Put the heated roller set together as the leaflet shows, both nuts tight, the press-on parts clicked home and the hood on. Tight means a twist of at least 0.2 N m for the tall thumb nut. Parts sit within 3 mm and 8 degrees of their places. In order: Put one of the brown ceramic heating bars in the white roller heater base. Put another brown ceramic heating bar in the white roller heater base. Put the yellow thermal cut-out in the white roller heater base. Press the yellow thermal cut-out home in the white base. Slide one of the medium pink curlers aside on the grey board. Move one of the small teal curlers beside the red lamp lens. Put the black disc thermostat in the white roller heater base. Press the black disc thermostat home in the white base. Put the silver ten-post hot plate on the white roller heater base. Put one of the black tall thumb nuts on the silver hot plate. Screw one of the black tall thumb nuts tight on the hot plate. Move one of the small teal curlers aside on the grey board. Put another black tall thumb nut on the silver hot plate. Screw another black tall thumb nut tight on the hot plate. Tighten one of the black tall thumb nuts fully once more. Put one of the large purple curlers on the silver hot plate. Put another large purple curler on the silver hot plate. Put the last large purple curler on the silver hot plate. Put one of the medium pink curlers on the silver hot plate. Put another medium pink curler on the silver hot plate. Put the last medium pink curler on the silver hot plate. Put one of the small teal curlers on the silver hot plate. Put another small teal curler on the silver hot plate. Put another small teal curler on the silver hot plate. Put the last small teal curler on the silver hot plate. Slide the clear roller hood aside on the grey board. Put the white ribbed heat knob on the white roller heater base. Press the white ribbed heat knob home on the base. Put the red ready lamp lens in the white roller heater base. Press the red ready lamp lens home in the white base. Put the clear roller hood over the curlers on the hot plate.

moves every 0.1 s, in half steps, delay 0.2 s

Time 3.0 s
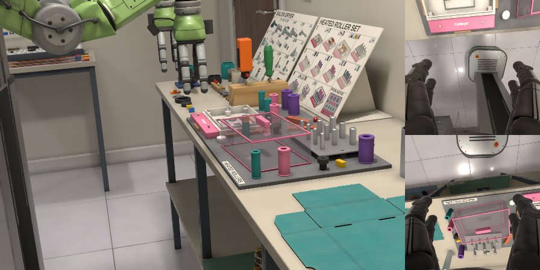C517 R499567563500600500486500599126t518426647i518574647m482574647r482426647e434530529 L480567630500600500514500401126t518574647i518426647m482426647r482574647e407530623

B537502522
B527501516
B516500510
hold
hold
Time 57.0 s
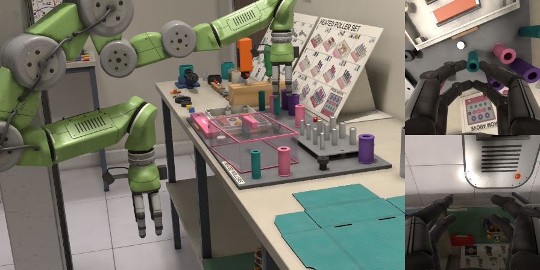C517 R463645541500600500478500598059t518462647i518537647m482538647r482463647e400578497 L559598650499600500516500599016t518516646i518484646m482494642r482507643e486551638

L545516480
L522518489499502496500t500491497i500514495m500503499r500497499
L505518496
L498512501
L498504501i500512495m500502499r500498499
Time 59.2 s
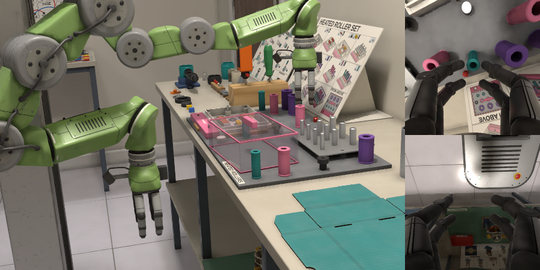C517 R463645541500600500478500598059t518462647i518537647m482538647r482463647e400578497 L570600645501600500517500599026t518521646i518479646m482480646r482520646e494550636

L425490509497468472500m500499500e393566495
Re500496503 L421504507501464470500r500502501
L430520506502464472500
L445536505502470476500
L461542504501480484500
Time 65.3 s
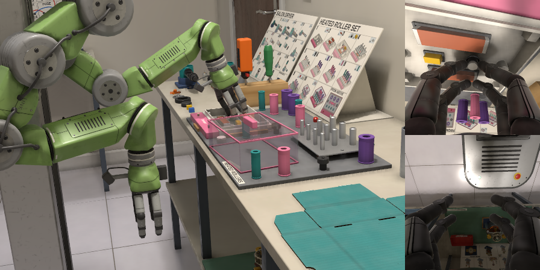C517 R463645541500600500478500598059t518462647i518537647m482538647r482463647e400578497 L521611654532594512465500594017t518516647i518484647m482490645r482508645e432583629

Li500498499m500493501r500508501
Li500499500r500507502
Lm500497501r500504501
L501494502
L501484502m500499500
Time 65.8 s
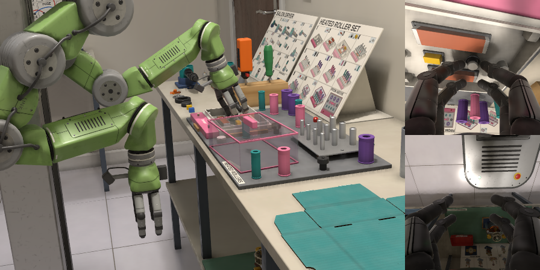C517 R463645541500600500478500598059t518462647i518537647m482538647r482463647e400578497 L521611654532594512465500594023t518520647i518480647m482482646r482518646e432583629

L500480500
L500486500
L500492500
hold
hold
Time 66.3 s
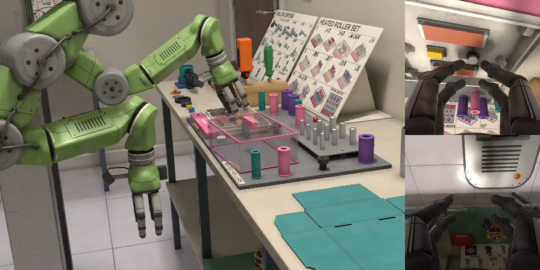C517 R463645541500600500478500598059t518462647i518537647m482538647r482463647e400578497 L521608654532594512465500594024t518520647i518480647m482481646r482519647e433581630

Lt500496499i500504499m500502500r500497500
Lt500494499i500506499m500504500r500495500
Lt500494500i500506500m500504500r500495500
Lt500496500i500505500m500504500r500495500
Lt500496500i500504500m500504500r500495500
Lt500495500i500505500m500504500r500495500
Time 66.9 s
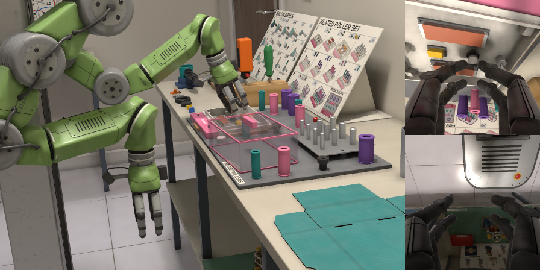C517 R463645541500600500478500598059t518462647i518537647m482538647r482463647e400578497 L521608654532594512465500594012t518514647i518486647m482484646r482515647e433581630

Lt500495500i500505500m500504500r500495500
Lt500495500i500505500m500504500r500495500
Lt500495500i500505500m500505500r500495500
Li500504500m500505500r500496500
Lm500505500
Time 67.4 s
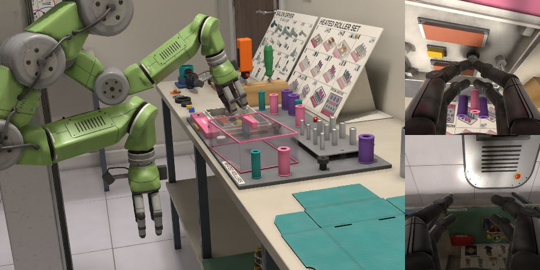C517 R463645541500600500478500598059t518462647i518537647m482538647r482463647e400578497 L521608654532594512465500594000t518507647i518492647m482490646r482507647e433581630

L500504500t500496499i500506498m500504499r500495498
L501510502t500495498i500508497m500505498r500493497
L501514502i500507497
L501520502500500500500t500486493i500520490m500518491r500480490
L502524503t500474484i500536476m500534477r500465476
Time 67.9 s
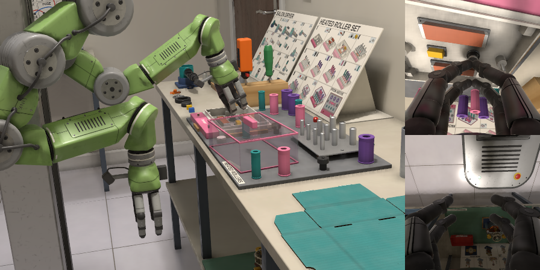C517 R463645541500600500478500598059t518462647i518537647m482538647r482463647e400578497 L521608654532594512465500594000t518505647i518493647m482493647r482505647e433581630

L502528503t501467476i500545463m500543464r500456463
Li500544464
Lt501469478i500544465r500458464
Lm500542466
hold
hold
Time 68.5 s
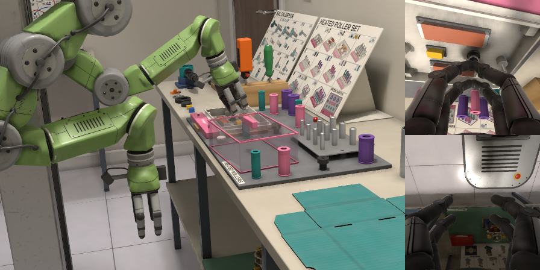C517 R462645541500600500478500598059t518462647i518537647m482538647r482463647e400578497 L521609654532594512465500594000t518503646i518494646m482494646r482503646e434582630

R502492503e500492500 L500518503e492500499
R502478503e500478500 L500504503e492486499
R501464502e500464500 L501484502e493472497
R500452500e500458500 L501462502t500469478e497460500
R500448500e500456500 L498446501e500454500
R500452500e500456500 L497448500e500454500
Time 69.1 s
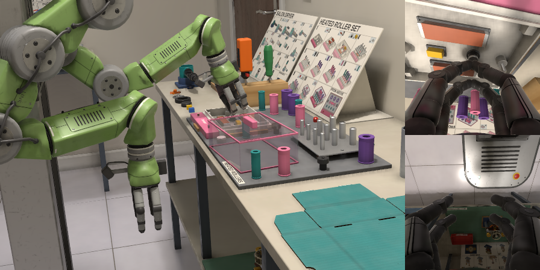C517 R463640541500600500478500598059t518462647i518537647m482538647r482463647e400573497 L521607654531594512465500594000t519503646i518494646m482494646r482503646e433578630

R500454500e500456500 L500454500e500456500
R500456500e500456500 L500456500e500456500
R500456500e500456500 L500456500e500456500
R500458500e500456500 L500458500t500470478i500543465m500541466r500459464e500458500
R500458500e500456500 L500458500t500475482i500538472m500536473r500464471e500458500
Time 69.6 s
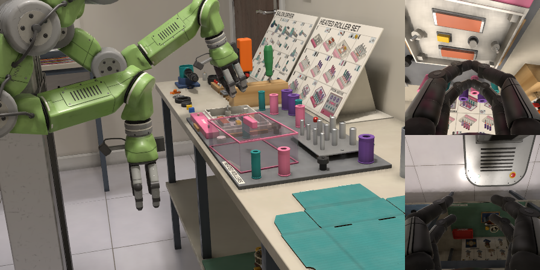C517 R463626541500600500478500598059t518462647i518537647m482538647r482463647e399561497 L521594654532594512465500594000t518503646i518494646m482494646r482503646e433566630

R500460500e500456500 L500458500t500481487i500530480m500528481r500472480e497456500
R500466500e500458500 L500466500t501488492i500521488m500519488r500481488e497458500
R500480500e502470499 L498480501t500494496i500511494m500509494r500491494e497472500
Lt500500499i500502499m500500499r500500499
Lt500500499i500501499
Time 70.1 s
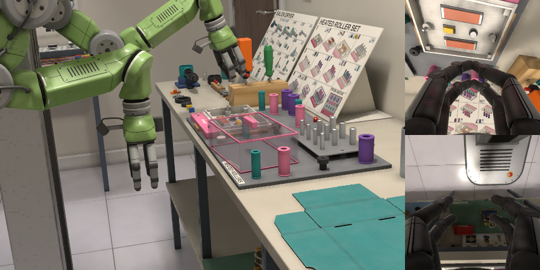C517 R463615541500600500478500598059t518462647i518537647m482538647r482463647e400549498 L521583654532594512465500594000t518504645i518495646m482494646r482503646e433554630

hold
hold
hold
R515490504t500505500i500495500m500496500r500505500 L485506493
R534480510t500510500i500490500m500490500r500510500 L466512487500500503500t500503501i500498502m500498501r500503501
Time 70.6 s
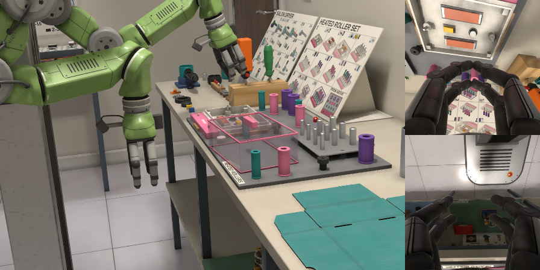C517 R463615541500600500478500598059t518462647i518537647m482538647r482463647e400548497 L521582654532594512465500594000t518507645i518493646m482492645r482505646e433553630

R559466517t500512500i500488500m500488500r500512500 L440522479497500507500
R578454523t500512500i500488500m500488500r500512500 L421530468497500510500t500502501i500499501m500499501
R585444523m500492500 L410534464495500511500i500501500m500501500r500500501
R582434522t500509497i500486496m500487496r500514496 L406536462494500512500t500499500m500502500r500499500e425520488
R576424524t500502500i500498500m500498500r500502500 L403538461495500514500t500498500i500502500m500503500r500498500
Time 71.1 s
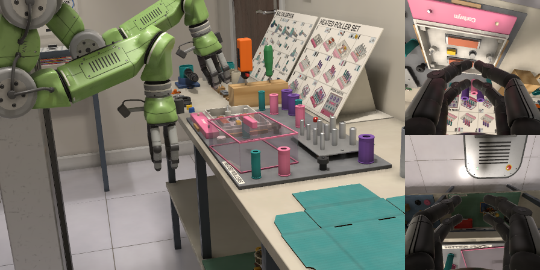C517 R479605546500600500478500598030t518478647i518523647m482524647r482477647e411558515 L504588647527596510465500594002t518510646i518492647m482490646r482508647e416554626

R572424525t500503499i500496499m500496499r500504499e550490521 L406536462494500516500t500490494i500517491m500515492r500485491e429520494
R583442529t500513496i500483494m500483494r500517494e539488516 L404538463494500516500t500479486i500533477m500531479r500468478e432522497
R596466537t500500501i500500501m500500501r500500501 L404538463493500515500t500476484i500536473m500534475r500465474e427512501
R604484541t500503500i500494499m500494499r500506499e605470543 L404540463493500515500t500483490i500526482m500525484r500474483e422502504
R606494542t500493503i500510504m500509504r500490504e597474539 L405540467494500516500t500491495i500517490m500515491r500484490e421490510
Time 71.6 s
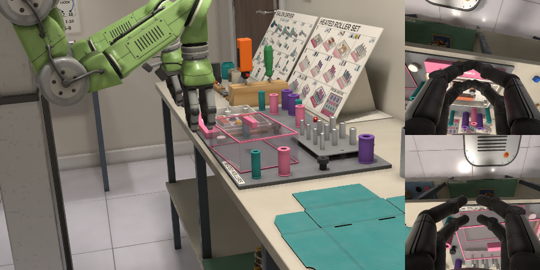C517 R499589552501600500478500598006t518488644i518510643m482511643r482490643e429555524 L480597638516599506465500594000t518506644i518496645m482495644r482504645e400558624

R606498542e593480537 L404542473494500516500t500498498i500507496m500505497r500493496
R604500541 L405544477495500514500t500503501i500499500m500498500r500501500
R604500541e593486537 L414540480495500511500m500498500r500501500
R604500541i500501500r500499500 L430532484496500508500
R605502543 L449524490t500495497i500508496m500508496r500492496
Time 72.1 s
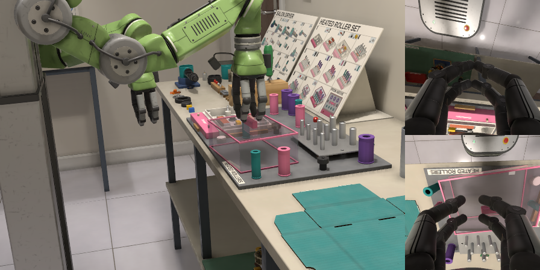C517 R530589565498600499478500598021t518482647i518518647m482518647r482482647e462547537 L452609630503600501465500594000t518509645i518495645m482492645r482506645e373552628

R606502542 L468514493498500504500t500483490i500525484m500525485r500476484
R606502542 L485508496t500473481i500537469m500537471r500464470
R605502540 Lt500479486i500530476m500530478r500470477
R604502541 Lt500486491i500521485m500521486r500479486
R601504541 Lt500493496i500512493m500512494r500488494
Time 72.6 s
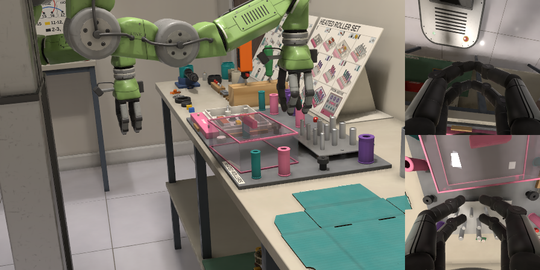C517 R555589575498600499478500598021t518481647i518519647m482519647r482481647e484543546 L444613628500600500465500594000t518507643i518497643m482494643r482503642e367547630

R585516532 Lt500500499i500503499m500503499r500498499
R565528525 Lt500505502i500496503m500496502r500505502
R537532513 Li500496502m500496501
R514528505 Lm500497501
R502518499 Lt500489495i500516491m500515492r500484492
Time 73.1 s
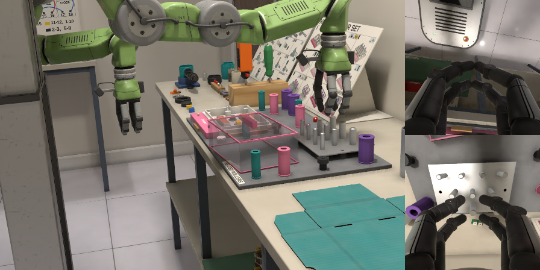C517 R577594584498600499478500598021t518481647i518519647m482519647r482481647e506535555 L444613628500600500465500594000t518511644i518495645m482492644r482507644e367547630

Lt500476486i500532477m500532479r500468478
Lt500472481i500536469m500537471r500463470
R500498500 Lt501479487i500528479m500529480r500471479
Lt501486492i500520487m500520488r500479487
Lt500493496i500511493m500511494r500488493
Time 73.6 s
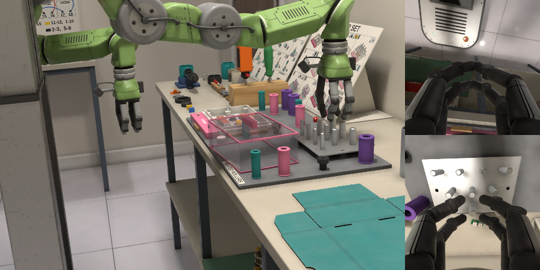C517 R578597584500600500478500598021t518481647i518519647m482519647r482481647e507537555 L444613628500600500465500594000t518507642i518498642m482494642r482504642e367547629

Lt500500499i500502499m500502499r500498498
L498500497t500505502i500495503m500495503r500505503
Lt500505502i500495503m500495502r500505502
Lt500503501
R499498498 Lt500488495i500516491m500516492r500484491
Lt500475486i500533476m500533478r500467477
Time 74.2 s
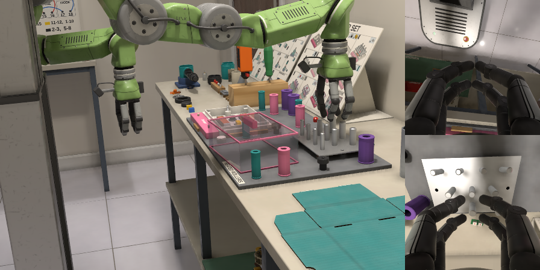C517 R578597584500600500478500598021t518481647i518519647m482519647r482481647e507537555 L444613628500600500465500594003t518513644i518493645m482490644r482508644e367547630

Lt500472482i500536469m500537471r500463471
R497498500 Lt500480488i500528480m500528481r500472481
Lt500487493i500519488m500519489r500481489
Lt500494497i500511495m500511495r500490495
Lt500501500i500501500m500501500r500499500
Lt500506502i500495503m500495503r500506503
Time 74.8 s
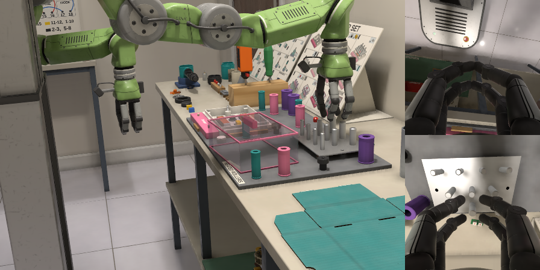C517 R578597584500600500478500598021t518481647i518519647m482519647r482481647e507537555 L444613628500600500465500594000t518508642i518497643m482493642r482504642e367547630

Lm500495502
Lt500503501
Lt500487494i500517490m500518490r500482490
Lt500474486i500534475m500535477r500466476
Lt500472482i500536469m500537471r500463470
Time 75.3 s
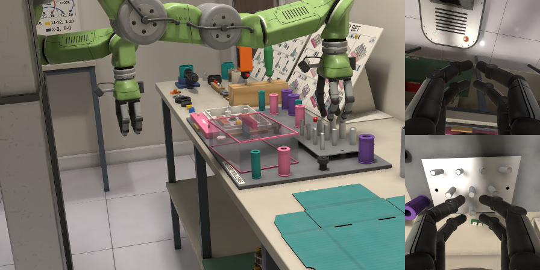C517 R578597584500600500478500598021t518481647i518519647m482519647r482481647e507537555 L444613628500600500465500594003t518513644i518493645m482489644r482509644e367547630

Lt500480488i500527479m500528481r500472480
Lt500487493i500519488m500519489r500480488
Lt500494497i500511494m500510495r500489494
Lt500501500i500501500m500501500r500499500
Lt500506502i500495503m500494503r500505503
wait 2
